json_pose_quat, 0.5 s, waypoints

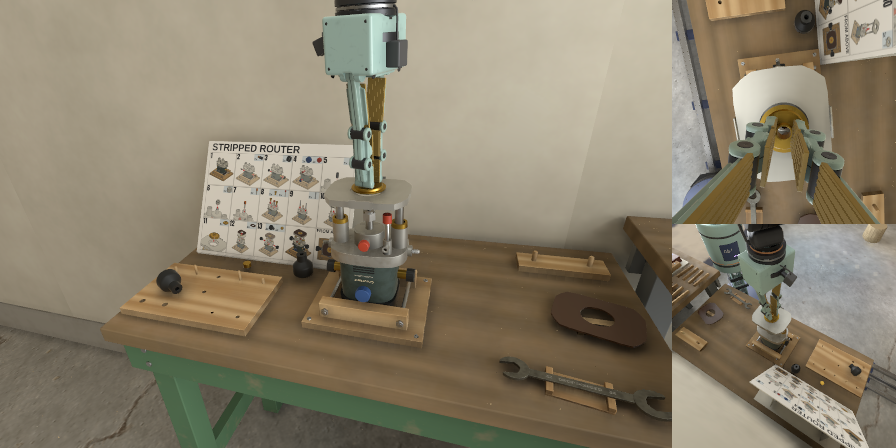R 859 -5 1052, 0 0 -100, 31 -95 0, 18. Base. Camera 397 441 1276, 70 -55 -45, -64 -76 -6
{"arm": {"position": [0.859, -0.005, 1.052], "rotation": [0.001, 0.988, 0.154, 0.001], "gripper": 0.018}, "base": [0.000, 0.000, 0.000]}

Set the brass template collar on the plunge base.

{"arm": {"position": [0.859, -0.005, 1.045], "gripper": 0.031}}
